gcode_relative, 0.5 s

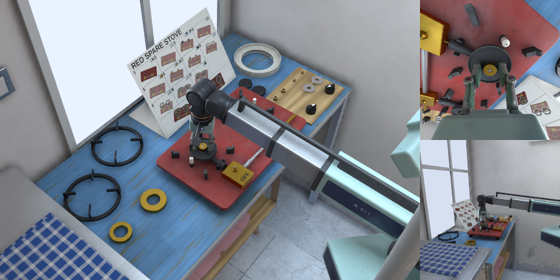R 539 514 96, 0 0 -100, 30 96 0, 36. Base. Camera -433 630 1241, 65 -9 -75, -14 -99 0

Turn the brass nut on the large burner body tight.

G91 G1 X0.0 Y0.0 Z0.0 A0.0 B0.1 C7.0 S0.3
